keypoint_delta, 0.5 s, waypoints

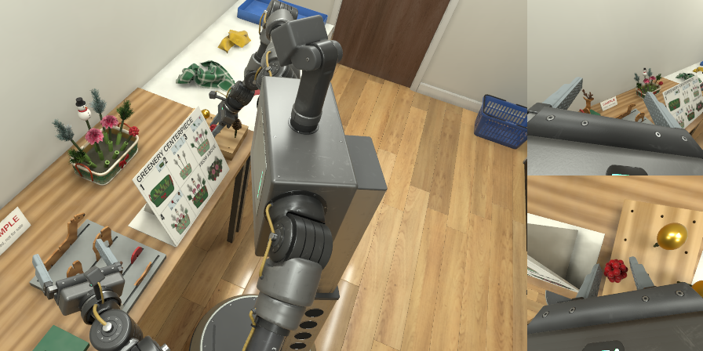R -41 1178 1337, -47 88 -5, -10 0 99, 49. L -275 782 477, -61 7 79, 76 30 57, 110. Base. Camera 1295, 10 72 68, 99 -14 0

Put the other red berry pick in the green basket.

R501490500497499519501499483 L500500500 B500500500
